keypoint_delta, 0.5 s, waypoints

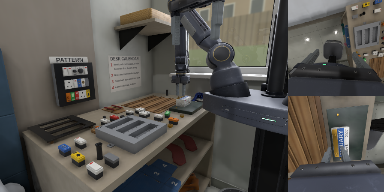R 235 218 1031, 0 100 1, 78 1 -62, 30. L 124 -54 419, 0 100 0, -54 0 84, 110. Base. Camera 1093, -1 21 98, 100 3 0

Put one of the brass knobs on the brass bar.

R394494331507500515514499509 L500500500500500499500500499 B500500500
